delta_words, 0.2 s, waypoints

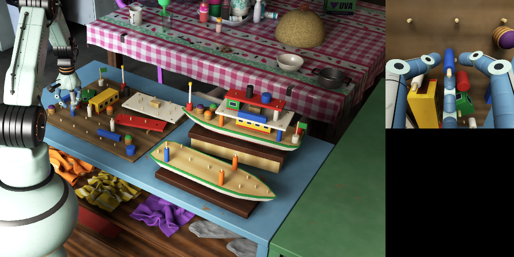R -448 1066 1665, 0 100 0, -44 0 90, 29, tips 0 -22 147, 19 11 147, -19 11 147. Base. Camera 1124, 1 57 82, 100 -3 0

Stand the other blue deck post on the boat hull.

R down 9 near 1 tipaway 0 close 1i500500500m500500500 B500500500
